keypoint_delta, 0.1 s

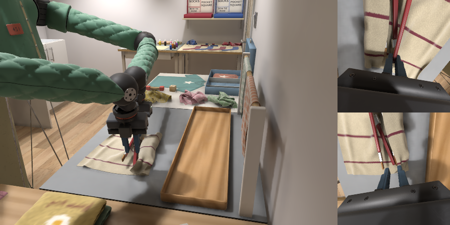R -117 417 733, 5 98 21, 100 -3 -8, 21. L -125 456 917, -1 100 -6, -99 0 15, 8. Base. Camera 494, 0 38 93, 100 1 0

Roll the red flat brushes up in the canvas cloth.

R500500500 L500495503502500494493500495
